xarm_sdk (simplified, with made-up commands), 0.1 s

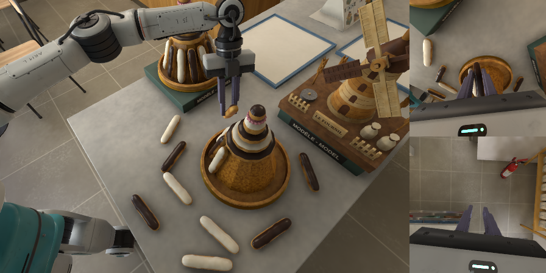R 503 -364 314, 13 -22 -97, -87 -50 0, 32. L 585 399 111, 0 -34 -94, 99 13 -5, 24. Base. Camera 514 -5 608, -1 54 -84, 100 -5 -5
right.set_servo_cartesian([503.3, -364.3, 314.4, -179.9, -14.9, -60.1])
right.set_gripper_position(211)
left.set_servo_cartesian([584.9, 399.0, 111.1, -177.3, 20.0, 98.6])
left.set_gripper_position(162)
base.move(0.0, 0.0, 0.0)

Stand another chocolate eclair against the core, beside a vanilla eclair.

right.set_servo_cartesian([503.3, -364.4, 314.4, -179.9, -14.9, -60.1])
left.set_servo_cartesian([597.9, 386.4, 101.0, -176.7, 25.7, 102.5])
left.set_gripper_position(142)
